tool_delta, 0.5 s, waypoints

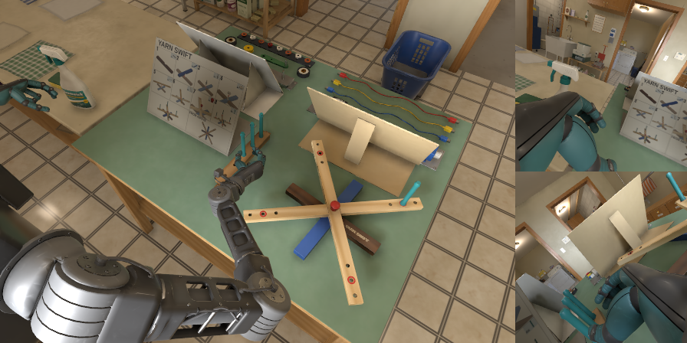R -35 842 666, -17 25 95, 98 0 18, 32, tips 15 23 124, 23 70 125, 6 70 125, -10 40 66. L -678 720 783, 77 64 1, 1 0 -100, 50, tips 15 -14 124, 24 -80 126, 7 -80 125, -10 -40 66. Base. Camera 1751, 0 82 57, 100 0 0

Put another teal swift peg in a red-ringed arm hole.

R498493529500500500501t500500500m500500500r500500500 L500500500t500500500i500500500m500500500r500500500 B500500500
